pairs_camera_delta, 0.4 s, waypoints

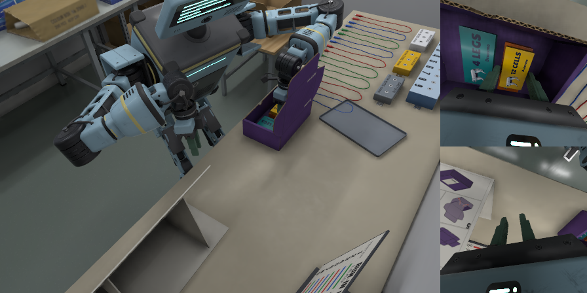R -72 5 1030, 19 78 60, 14 -62 77, 26. L 249 -136 1325, 7 69 72, 60 -60 52, 56. Base. Camera 913, -7 -69 -72

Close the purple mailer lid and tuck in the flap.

L: position x=-3 y=-50 z=-47 rotation rx=-0.1 ry=+0.0 rz=+0.0 grip=+4 | base forward=+0 left=+0 turn_left=+0.0
